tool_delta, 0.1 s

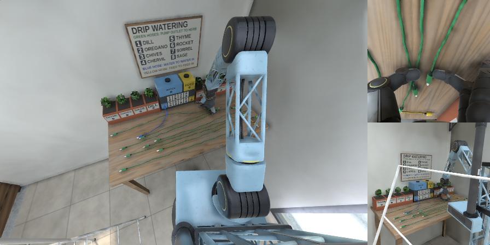R 212 800 723, 13 98 16, -54 -6 84, 25, tips 0 -30 155, 30 123 159, 0 18 160, -30 119 162. Base. Head -2 54. Camera 1605, 0 81 59, 100 0 0

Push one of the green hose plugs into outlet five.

R501501506499500500497t500498503i500502498m500495500r500506494 B500500500
